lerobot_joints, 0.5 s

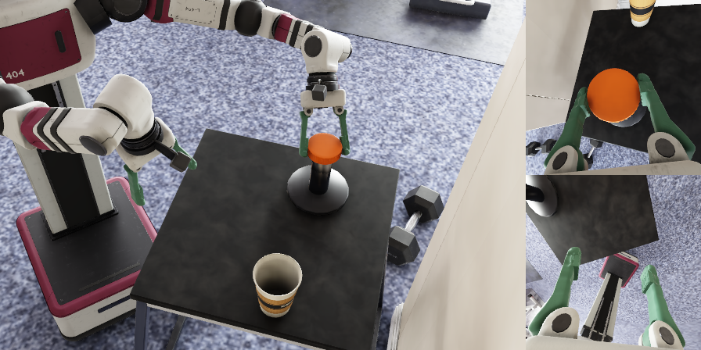R joints 95 -4 28 -149 109 -153, 520 104 1027, -1 20 -98, 13 -97 -20, 96. L joints 20 68 66 -85 66 -45, 526 454 926, 64 -30 -71, -42 -91 1, 72. Torso joints 671. Camera 1188 -102 1857, -55 34 -77, 50 87 2
{"right_j1.pos": 95.4, "right_j2.pos": -3.7, "right_j3.pos": 27.8, "right_j4.pos": -149.3, "right_j5.pos": 109.0, "right_j6.pos": -152.7, "right_grip.pos": 96, "left_j1.pos": 19.7, "left_j2.pos": 68.4, "left_j3.pos": 66.4, "left_j4.pos": -85.5, "left_j5.pos": 66.0, "left_j6.pos": -45.4, "left_grip.pos": 72, "t1.pos": 670.6}

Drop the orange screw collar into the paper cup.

{"right_j1.pos": 95.2, "right_j2.pos": -3.6, "right_j3.pos": 28.1, "right_j4.pos": -149.3, "right_j5.pos": 109.1, "right_j6.pos": -152.7, "right_grip.pos": 96, "left_j1.pos": 24.6, "left_j2.pos": 68.0, "left_j3.pos": 68.9, "left_j4.pos": -90.1, "left_j5.pos": 68.3, "left_j6.pos": -38.4, "left_grip.pos": 62, "t1.pos": 670.9}
